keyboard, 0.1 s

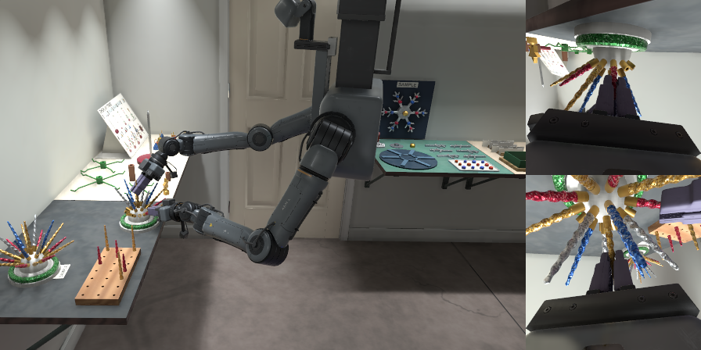R -455 690 1457, -54 70 -47, 66 1 -75, 10. L -384 747 1407, -79 27 55, -59 -12 -80, 8. Base. Camera 1594, 1 39 92, 100 -3 0

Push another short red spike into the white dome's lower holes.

R> x10 L> d2 w4 q4 x8
